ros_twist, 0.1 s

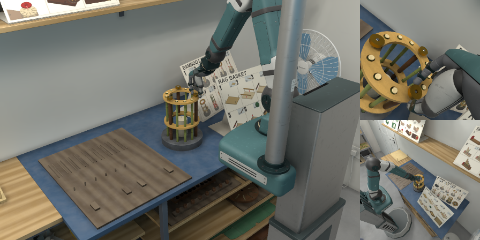R 522 -70 1097, 0 0 -100, 98 -19 0, 16, tips 11 26 125, 21 68 126, 7 45 69. Base. Camera -541 906 1764, 67 -56 -48, -65 -76 -2

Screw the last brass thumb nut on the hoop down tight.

twist: {linear: {x: 0.000, y: 0.000, z: 0.000}, angular: {x: 0.00, y: 0.00, z: 0.00}}
gripper: {position: 0.006}
thumb: {thumb_x: -0.002, thumb_y: 0.024, thumb_z: -0.004}
index: {index_x: 0.006, index_y: -0.024, index_z: -0.004}
middle: {middle_x: 0.000, middle_y: 0.000, middle_z: 0.000}
cmd_vel: {linear: {x: 0.000, y: 0.000}, angular: {z: 0.00}}
